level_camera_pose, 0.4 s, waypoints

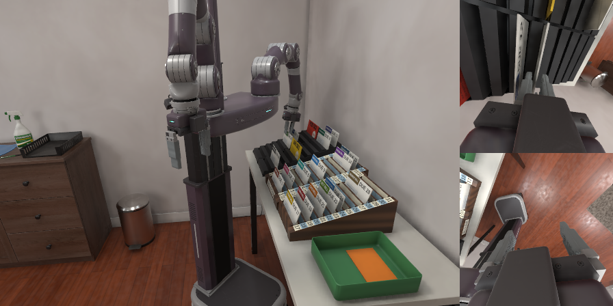R -116 277 684, 0 100 0, -64 0 -77, 94. L 326 523 1619, -18 98 -2, -98 -18 -6, 20. Base. Camera 671, -2 37 93, 100 5 0
R471569421500600500436500423094 L582631655482598498402482494020 B500500500

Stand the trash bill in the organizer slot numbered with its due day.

L581633655483598499402483494020 B500499500
